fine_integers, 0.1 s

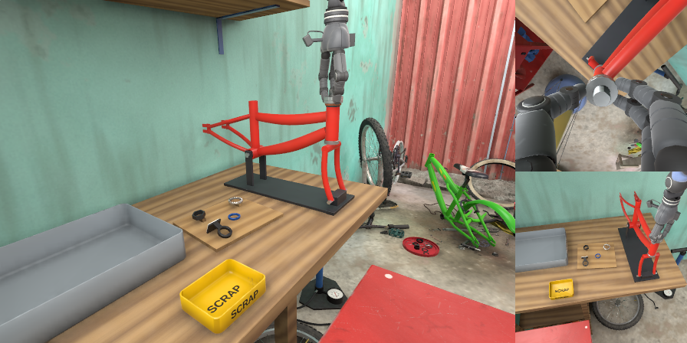R 686 -177 1106, 0 -1 -100, 38 -93 0, 41, tips 0 -33 176, 15 31 178, -15 30 178. Base. Camera 587 673 1169, 35 -88 -32, -93 -35 -4
68574,-17661,110584,30773,6037,-56,4089,0,-3310,17623,1517,3051,17789,-1517,3006,17779,0,0,0

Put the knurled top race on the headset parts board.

68596,-17669,110648,28851,12306,-45,2590,0,-1147,16843,1517,1482,17274,-1517,1326,17288,-1,4,-4
